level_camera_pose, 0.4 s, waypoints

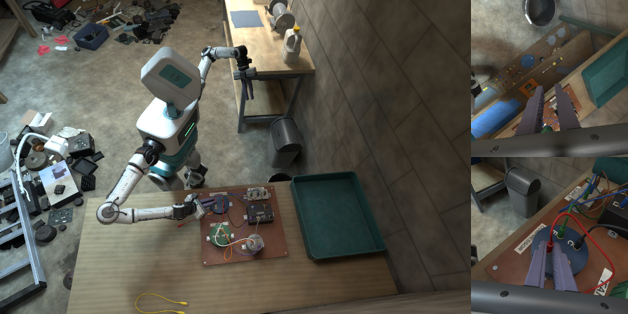R -45 1340 514, 62 64 46, 60 -1 -80, 11. L 148 1091 1070, 27 82 -51, 89 -41 -19, 20. Base. Camera 1411, 5 86 52, 100 -6 0
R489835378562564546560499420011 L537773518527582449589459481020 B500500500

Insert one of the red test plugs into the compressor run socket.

R489835378562564546560499420000 L537773517527582449589459481020
